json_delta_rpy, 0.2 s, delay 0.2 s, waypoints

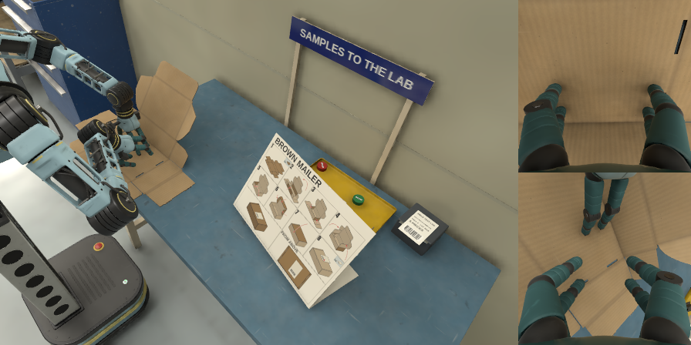R 368 -84 72, 57 10 -82, 79 -36 50, 59, tips 18 -38 131, 19 38 131, -19 38 131, -19 -38 131. L 412 51 15, 0 0 -100, 0 100 0, 112, tips 19 66 131, 19 -66 131, -19 -67 131, -19 66 131. Base. Camera 18 -972 956, 51 45 -73, 71 -70 6

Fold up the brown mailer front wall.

{"right": {"position": {"x": -36.5, "y": 12.2, "z": -6.3}, "rotation": {"roll": -9.8, "pitch": -17.1, "yaw": 7.4}, "grip": 0.52, "thumb": {"thumb_x": 0.0, "thumb_y": -0.1, "thumb_z": 0.2}, "index": {"index_x": 0.0, "index_y": -0.2, "index_z": 0.0}, "middle": {"middle_x": 0.0, "middle_y": -0.7, "middle_z": 0.0}, "ring": {"ring_x": 0.0, "ring_y": -0.7, "ring_z": 0.1}}, "left": {"position": {"x": -0.2, "y": 0.8, "z": -6.4}, "rotation": {"roll": -0.1, "pitch": 0.0, "yaw": 0.0}, "thumb": {"thumb_x": 0.0, "thumb_y": -2.5, "thumb_z": 1.4}, "index": {"index_x": 0.0, "index_y": 1.0, "index_z": 0.1}, "middle": {"middle_x": 0.0, "middle_y": 0.7, "middle_z": 0.3}, "ring": {"ring_x": 0.0, "ring_y": -1.5, "ring_z": 0.7}}, "base": {"forward": 0.0, "left": 0.1, "turn_left": 0.1}}
